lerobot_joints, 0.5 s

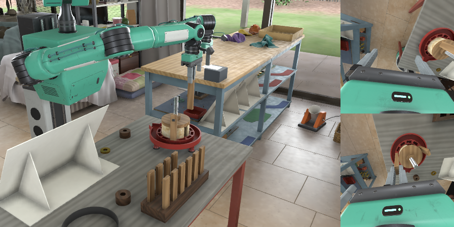R joints 110 -6 -99 67 -68 88 76, 587 156 300, 0 0 -100, -8 -100 0, 11. L joints 97 62 -79 102 97 -106 41, 559 378 304, 0 -1 -100, 0 -100 1, 110. Torso joints 581. Base. Camera 1111 -1149 768, -39 82 -41, 90 44 2
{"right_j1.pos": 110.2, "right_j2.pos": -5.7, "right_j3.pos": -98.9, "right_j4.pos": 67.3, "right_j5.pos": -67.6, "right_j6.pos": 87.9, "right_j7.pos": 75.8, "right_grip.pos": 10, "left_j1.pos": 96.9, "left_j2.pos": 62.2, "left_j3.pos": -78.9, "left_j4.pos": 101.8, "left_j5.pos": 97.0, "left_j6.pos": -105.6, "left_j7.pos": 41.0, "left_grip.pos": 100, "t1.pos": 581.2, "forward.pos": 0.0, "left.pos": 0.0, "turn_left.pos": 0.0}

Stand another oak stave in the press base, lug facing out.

{"right_j1.pos": 105.9, "right_j2.pos": -6.7, "right_j3.pos": -103.0, "right_j4.pos": 72.6, "right_j5.pos": -70.7, "right_j6.pos": 81.0, "right_j7.pos": 87.9, "right_grip.pos": 0, "left_j1.pos": 96.9, "left_j2.pos": 62.2, "left_j3.pos": -78.8, "left_j4.pos": 101.8, "left_j5.pos": 97.0, "left_j6.pos": -105.6, "left_j7.pos": 41.0, "left_grip.pos": 100, "t1.pos": 581.3, "forward.pos": 0.0, "left.pos": 0.0, "turn_left.pos": 0.0}
